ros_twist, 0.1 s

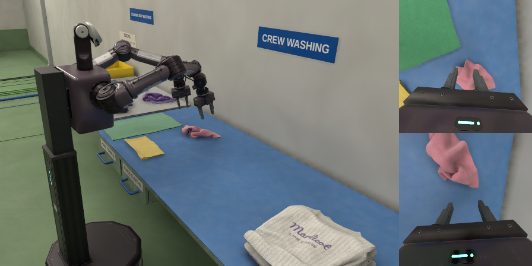R 657 -165 984, 26 -2 -96, 96 -6 26, 60. L 646 53 973, 21 3 -98, 86 -47 17, 37. Base. Camera -479 -1546 1629, 57 72 -39, 79 -61 2

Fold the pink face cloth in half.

right_twist: {linear: {x: 0.000, y: 0.000, z: 0.000}, angular: {x: 0.00, y: 0.00, z: 0.00}}
right_gripper: {position: 0.060}
left_twist: {linear: {x: 0.025, y: -0.029, z: -0.035}, angular: {x: 0.17, y: 0.02, z: -0.48}}
left_gripper: {position: 0.037}
cmd_vel: {linear: {x: 0.000, y: 0.000}, angular: {z: 0.00}}
